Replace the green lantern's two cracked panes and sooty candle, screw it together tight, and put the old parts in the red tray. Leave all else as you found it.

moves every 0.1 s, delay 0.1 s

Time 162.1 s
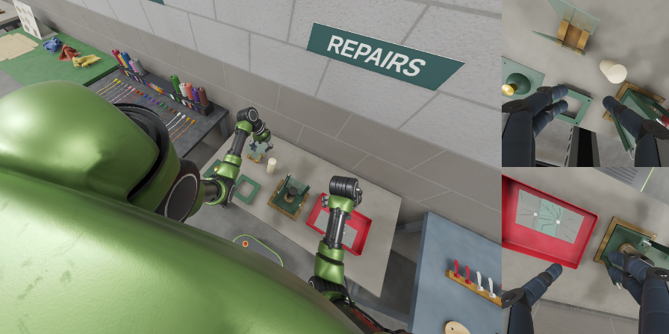C561 R592689305497600505401497510060t500460646i512538646m488538647e556655222 L513692382500600500597500476045t500532645i512469646m488470646e470649304

R439502543498485500500
R440506543498485501500
R443515541498485501500
R448524537498486501500
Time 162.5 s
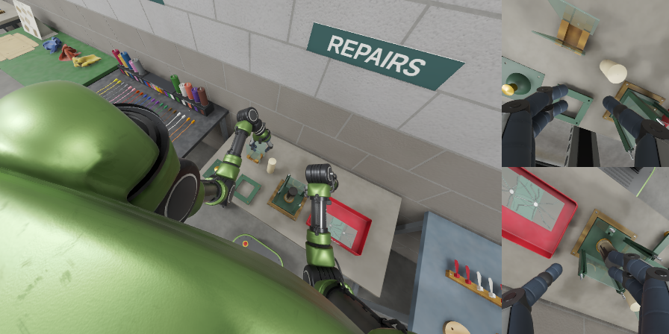C561 R574690318497600502400498494060t500460646i512538646m488538647e554653231 L513692382500600500597500476045t500532645i512469646m488470646e470649304

R459532529499488500500
R470537520499491500500
R482539511
R491540504
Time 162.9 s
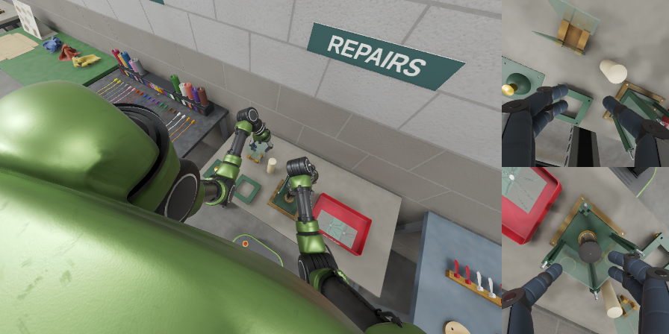C561 R560698328497600499402497481060t500460646i512538646m488538647e551651239 L513692381500600500597500476045t500532645i512469646m488470646e470649304

R497540500
R500539499
R500536498
R500530499
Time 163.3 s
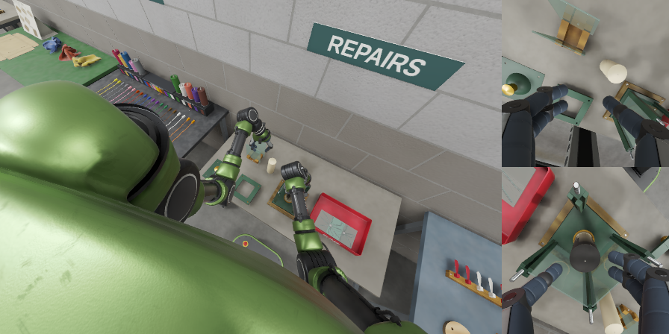C561 R558712330497600499402497479060t500460646i512538646m488538647e550651240 L513692382500600500597500476045t500532645i512469646m488470646e470649304

R500520498
hold
hold
hold
